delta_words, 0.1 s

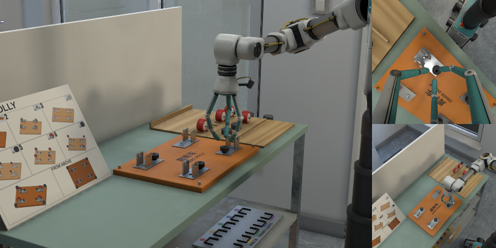R 127 563 1833, -1 100 0, -26 0 -97, 32, tips 0 -21 198, 22 10 199, -18 12 199. Base. Camera 636, 0 27 96, 100 0 0

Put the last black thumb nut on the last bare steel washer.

R right 7 up 24 away 55 tipaway 0 open 8t500495501i502503500m495502500 B500500500
